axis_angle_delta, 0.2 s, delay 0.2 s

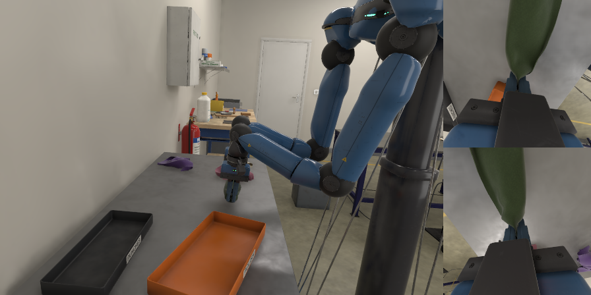R 435 -206 67, 8 0 -100, 100 -2 8, 8. L 439 -7 66, 8 0 -100, -100 3 -8, 8. Base. Camera 442 892 469, 4 -97 -24, -100 -6 5

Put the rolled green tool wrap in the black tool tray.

right position: 6.4 0.0 2.5; rotation: 0.00 -1.00 0.00 7.4; gripper: 0.6
left position: 6.4 -0.2 2.6; rotation: -0.02 -1.00 0.00 7.7; gripper: 0.6
base: 0.0 0.0 0.0
